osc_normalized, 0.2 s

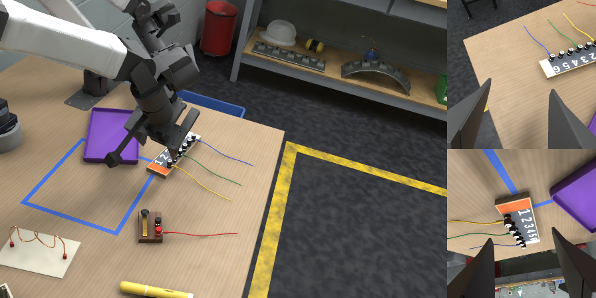R 346 82 68, 7 54 -84, -99 13 0, 75. L 295 330 116, 79 -30 -54, -49 -84 -24, 75. Camera 615 -600 654, -15 78 -60, 93 32 18

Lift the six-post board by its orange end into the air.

[0.002, 0.004, -0.024, 0.000, -0.001, 0.012, -1.00, 0.005, -0.006, 0.007, 0.035, -0.002, -0.028, -0.01]
